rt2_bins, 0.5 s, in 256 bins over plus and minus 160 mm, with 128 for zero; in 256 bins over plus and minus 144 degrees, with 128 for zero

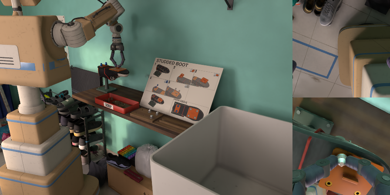R 486 -298 940, 0 0 -100, -7 -100 0, 7, tips 0 -12 145, 0 12 146. L 272 218 727, 0 0 -100, 0 -100 0, 126, tips 0 75 146, 0 -74 147. Base. Camera -911 -860 1269, 91 24 -35, 25 -97 0

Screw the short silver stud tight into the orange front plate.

0 128 128 128 128 128 80 255 128 128 128 128 128 129 128 128 128 128 128 128 0 128 128 128 128 128 128 128 128 128
